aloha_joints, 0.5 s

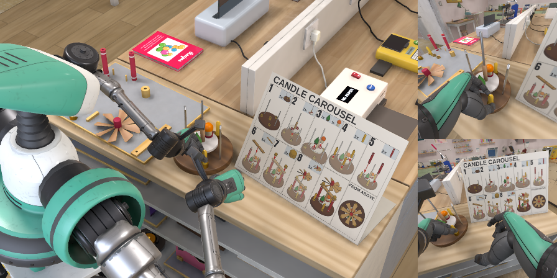R joints 17 65 -34 139 -153 52 -83, 423 -106 124, 18 65 -74, 97 -26 1, 51, tips 15 1 124, 15 92 126, 6 44 74, -10 40 66, -21 39 60. L joints 84 26 -104 112 31 -97 163, 490 44 70, 47 -26 -84, -49 -87 0, 11, tips 16 -29 124, 16 -65 126, 7 -43 69, -10 -41 60, -22 -40 54. Torso joints 304. Base. Camera -289 -935 1277, 47 57 -68, 77 -64 -1
[1.465, 0.462, -1.819, 1.950, 0.548, -1.698, 2.842, 0.11, 0.016, -0.029, 0.124, 0.016, -0.065, 0.126, 0.007, -0.043, 0.069, -0.010, -0.041, 0.060, -0.022, -0.040, 0.054, 0.302, 1.126, -0.595, 2.419, -2.662, 0.901, -1.452, 0.54, 0.015, 0.001, 0.124, 0.015, 0.092, 0.126, 0.006, 0.044, 0.074, -0.010, 0.040, 0.066, -0.021, 0.039, 0.060, 0.304, 0.000, 0.000, 0.000]

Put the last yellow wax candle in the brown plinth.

[1.487, 0.616, -1.830, 2.132, 0.519, -1.707, 2.838, 0.11, 0.015, -0.029, 0.124, 0.015, -0.065, 0.126, 0.006, -0.043, 0.072, -0.010, -0.040, 0.065, -0.021, -0.039, 0.059, 0.303, 1.123, -0.597, 2.418, -2.664, 0.903, -1.453, 0.53, 0.015, 0.001, 0.124, 0.015, 0.092, 0.126, 0.006, 0.044, 0.075, -0.010, 0.039, 0.066, -0.021, 0.039, 0.060, 0.304, 0.000, 0.000, 0.000]
